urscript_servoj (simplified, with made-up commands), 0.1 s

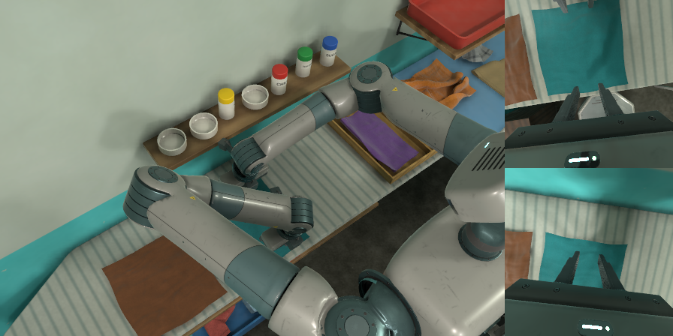R joints 81 3 -105 85 70 -73 89, 614 86 65, 21 0 -98, -1 -100 0, 46. L joints 92 20 -128 134 -128 69 -57, 420 93 65, 21 0 -98, -3 -100 0, 47. Torso joints 757. Base. Camera -20 516 1312, 45 -34 -82, -58 -81 2
right: servoj([1.4217, 0.0534, -1.8408, 1.4908, 1.2172, -1.2746, 1.5539])
right: rq_move(163)
left: servoj([1.6108, 0.3460, -2.2383, 2.3369, -2.2326, 1.1986, -0.9904])
left: rq_move(162)
set_torso([0.757])
set_base([0.000, 0.000, 0.0000])

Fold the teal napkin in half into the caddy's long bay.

right: servoj([1.3923, 0.0215, -1.8482, 1.4085, 1.2109, -1.2514, 1.5236])
left: servoj([1.5632, 0.3871, -2.2301, 2.2940, -2.2604, 1.1954, -1.0528])
set_base([0.000, 0.000, -0.0001])
